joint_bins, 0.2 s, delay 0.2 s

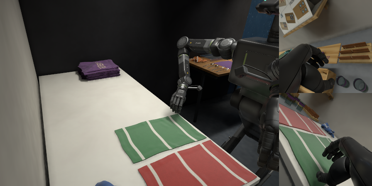R joints 50 84 -102 127 -76 -22 133, 331 -226 853, 39 31 -87, 67 54 50, 40, tips 15 19 124, 21 74 125, 4 75 126, -13 75 122, -28 77 109. L joints 99 51 -82 91 50 -89 70, 592 350 1131, 15 10 -98, -82 -55 -18, 40, tips 15 -19 124, 21 -74 125, 4 -75 125, -13 -75 122, -28 -77 109. Torso joints 319. Base. Camera 996 490 1442, -43 -78 -45, -88 47 2

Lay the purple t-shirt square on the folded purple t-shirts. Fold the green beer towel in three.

130 127 126 134 161 122 97 117 128 128 128 128 128 128 128 128 128 128 128 128 128 128 128 125 131 129 142 129 126 132 118 128 128 128 128 128 128 128 128 128 128 128 128 128 128 128 128 128 128 128
